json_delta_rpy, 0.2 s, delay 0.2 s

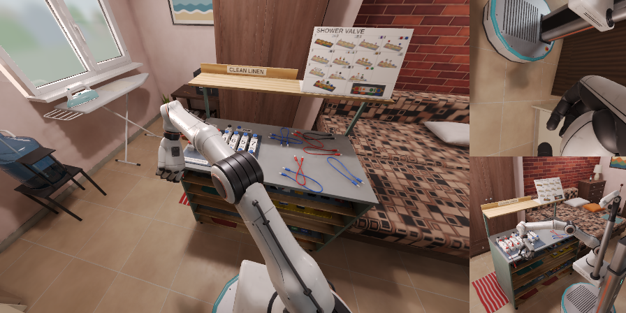R 421 601 970, -7 59 -81, -70 -61 -38, 11, tips 24 43 155, 25 90 157, 9 62 105, -14 57 94, -30 55 84. Base. Head 14 43. Camera 22 178 1541, 71 17 -69, 23 -97 0

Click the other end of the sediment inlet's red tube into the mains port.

{"arm": {"position": {"x": 10.5, "y": -0.7, "z": -12.8}, "rotation": {"roll": 5.7, "pitch": 5.0, "yaw": -10.0}}}
